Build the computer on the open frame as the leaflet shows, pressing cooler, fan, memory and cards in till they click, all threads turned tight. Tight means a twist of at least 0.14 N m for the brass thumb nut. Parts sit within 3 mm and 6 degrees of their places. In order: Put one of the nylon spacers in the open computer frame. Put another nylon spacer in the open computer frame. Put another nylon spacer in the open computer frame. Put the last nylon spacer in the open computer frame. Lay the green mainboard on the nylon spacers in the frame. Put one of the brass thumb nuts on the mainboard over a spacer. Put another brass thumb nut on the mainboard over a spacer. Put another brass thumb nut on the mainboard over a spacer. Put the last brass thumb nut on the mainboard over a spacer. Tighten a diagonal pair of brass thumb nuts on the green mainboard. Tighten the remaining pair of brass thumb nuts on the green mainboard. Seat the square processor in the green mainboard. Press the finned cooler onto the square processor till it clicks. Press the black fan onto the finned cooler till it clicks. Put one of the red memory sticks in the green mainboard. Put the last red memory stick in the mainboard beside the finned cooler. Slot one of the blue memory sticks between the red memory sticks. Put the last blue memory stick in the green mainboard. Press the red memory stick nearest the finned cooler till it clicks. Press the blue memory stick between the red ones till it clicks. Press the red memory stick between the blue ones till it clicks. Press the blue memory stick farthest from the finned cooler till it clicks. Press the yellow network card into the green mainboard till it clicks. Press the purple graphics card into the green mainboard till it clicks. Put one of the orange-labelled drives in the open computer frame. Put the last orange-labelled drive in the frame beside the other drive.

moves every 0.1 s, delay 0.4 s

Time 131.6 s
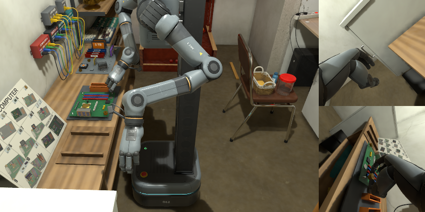C536 R427704568449586501475486404006t516529607i525560609m506545564r487542557e441622667 L470679412500600500508500600040t516482624i526425624m506425624r487460567e545632491

R499505499t504511495r500501500
R498506498
R498505498
R499503499
R500501500
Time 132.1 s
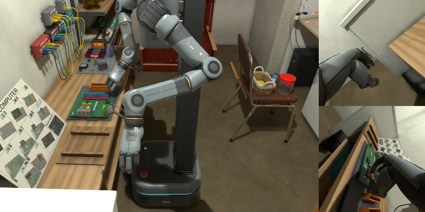C536 R427704568449586501475486404006t516529607i525560609m506545564r487542557e441623667 L470679412500600500508500600040t516482624i526425624m506425624r487460567e545632491

hold
hold
hold
R500501500
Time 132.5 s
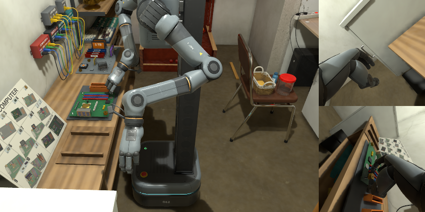C536 R427706567450586501475486404007t518529607i525560609m506545564r486543557e441624666 L470679412500600500508500600040t516482624i526425624m506425624r487460567e545632491

R500503500
R500504500
R500504500
R500504500
R500505500
hold
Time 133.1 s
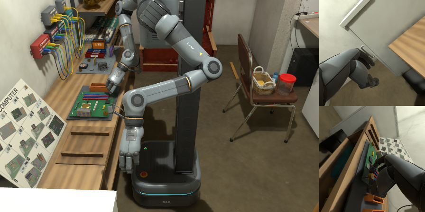C536 R427707567449586501475486404007t518529607i525560609m506545564r486543557e442624666 L470679412500600500508500600040t516482624i526425624m506425624r487460567e545632491

hold
Rt501508497i499491496
Rt501503499i500497499
Rt500499500i500501500
